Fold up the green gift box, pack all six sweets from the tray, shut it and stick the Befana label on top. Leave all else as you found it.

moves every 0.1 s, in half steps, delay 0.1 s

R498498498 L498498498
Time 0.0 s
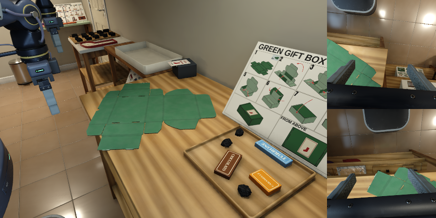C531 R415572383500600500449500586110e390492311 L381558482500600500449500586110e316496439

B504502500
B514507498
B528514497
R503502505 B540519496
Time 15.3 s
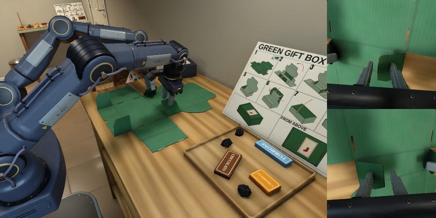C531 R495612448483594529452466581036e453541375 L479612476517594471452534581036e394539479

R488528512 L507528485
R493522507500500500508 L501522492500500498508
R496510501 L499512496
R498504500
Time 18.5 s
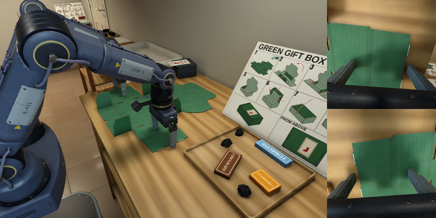C531 R491621401498600503450497587110e441523354 L436621496502600497450503586110e370522480

R489500514 L507500483
R492488513 L507488485
R494474509 L504474489
R492462509 L506462489
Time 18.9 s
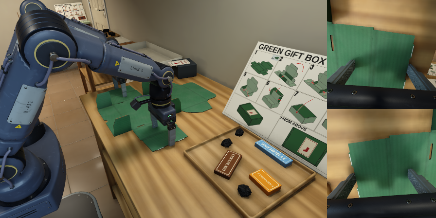C531 R491619402498600502450497587110e440523355 L437619495501600497449503586110e370521479

R490458512 L507460485
R489462518 L510462479
R489466518 L510464479
R498474502504500503500 L501474496
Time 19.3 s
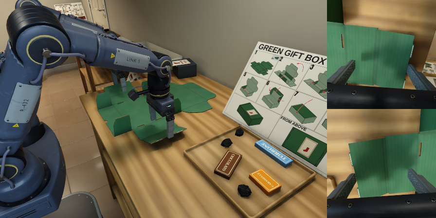C531 R490612404498600502450497587110e438521354 L438612493501600497449503586110e368520477

R509484481506500503465 L489484516494500497465
R521486463508500503500 L478488535493500495500
R522486457511500506460 L475486540489500492460
R524494453515500509460 L472494546487500492460
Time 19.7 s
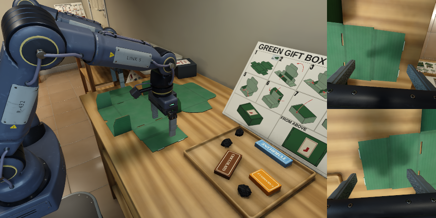C531 R493608398495600507450491586091e437521350 L434608498505600492450509586099e363519479

R526502454515500509460 L472502546485500491460
R517504470509500506463 L481504529491500494460
R504502487 L492500511496500497470
hold
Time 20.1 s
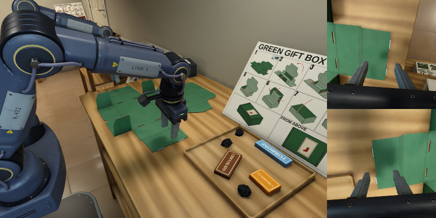C531 R497609392491599515451483585040e439522345 L431609505509599485450517585041e360520483

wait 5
R498498500
hold
hold
R481498529489500492540 L515498470513500508540
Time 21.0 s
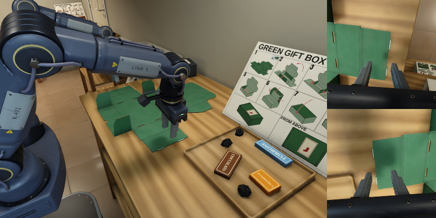C531 R496609392491599514451483585040e439522345 L431609505509599485450517585040e360520483

R467496553480500486540 L530498444522500514540
R472496544484500489540 L524498453519500509540
R489498514493500495540 L507498485508500503540
R496500501498500498540 L500498498502500500540
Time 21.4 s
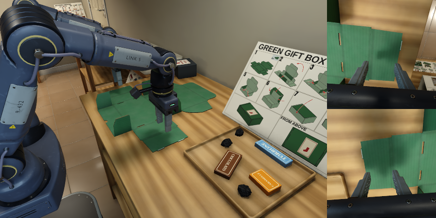C531 R492608400498600504450496587060e437520351 L435609497502600497450504586069e365519478

R498504500500500500540 L500504500500500500540
R498532502500500500536 L499532496500500500530
R497558504 L499560496
R495560503 L501558496
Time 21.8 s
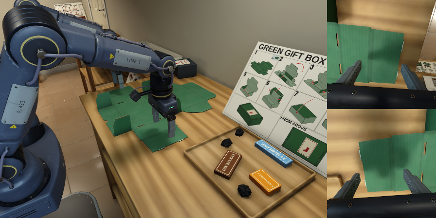C531 R492615400498600504450496587106e439522353 L436615497502600497450504586098e368520479

R495542503 L501542496
R495520503502500500500 L501520494
R495506505 L501508492
R492502511 L506502489
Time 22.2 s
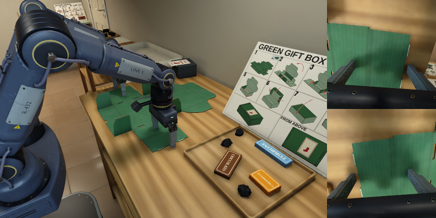C531 R491621401498600504450496587110e441523354 L436621496502600498450503586110e370522479

R489500514 L509500483
R490488512 L507488485
R492474509 L504474489
R492462511 L504462489
